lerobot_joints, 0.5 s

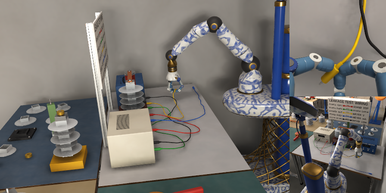R joints -7 34 -14 98 7 50 -5, 538 -32 57, -1 -3 -100, 100 -6 -1, 6, tips 0 -15 132, 6 7 130, -7 7 130. Torso joints 469. Base. Camera 403 2007 787, 15 -93 -34, -99 -13 -9
{"j1.pos": -7.3, "j2.pos": 33.6, "j3.pos": -13.6, "j4.pos": 97.8, "j5.pos": 7.4, "j6.pos": 50.3, "j7.pos": -5.3, "grip.pos": 4, "thumb_x.pos": 0.0, "thumb_y.pos": -14.6, "thumb_z.pos": 131.7, "index_x.pos": 5.5, "index_y.pos": 6.7, "index_z.pos": 130.3, "middle_x.pos": -6.7, "middle_y.pos": 7.3, "middle_z.pos": 129.8, "t1.pos": 468.8, "forward.pos": 0.0, "left.pos": 0.0, "turn_left.pos": 0.0}

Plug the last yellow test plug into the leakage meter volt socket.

{"j1.pos": -0.2, "j2.pos": 34.2, "j3.pos": -8.0, "j4.pos": 91.8, "j5.pos": -3.8, "j6.pos": 50.5, "j7.pos": -37.8, "grip.pos": 0, "thumb_x.pos": 0.0, "thumb_y.pos": 1.0, "thumb_z.pos": 121.3, "index_x.pos": -10.3, "index_y.pos": -5.6, "index_z.pos": 114.8, "middle_x.pos": 6.4, "middle_y.pos": -4.1, "middle_z.pos": 116.9, "t1.pos": 468.8, "forward.pos": -0.1, "left.pos": 0.0, "turn_left.pos": 0.0}
